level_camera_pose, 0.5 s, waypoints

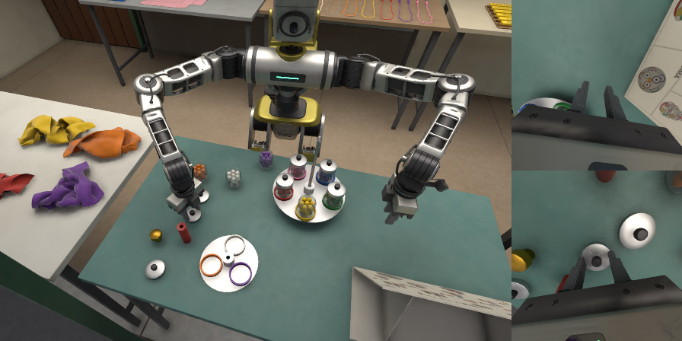R -226 806 511, 0 100 0, 59 0 81, 41. L 368 701 429, 0 100 0, -20 0 -98, 29. Base. Camera 832, -1 76 65, 100 2 0
R443701378500600500559500581041 L592675357500600500480500402029 B500500500

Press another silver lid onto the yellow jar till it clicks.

R444699378500600500559500581009
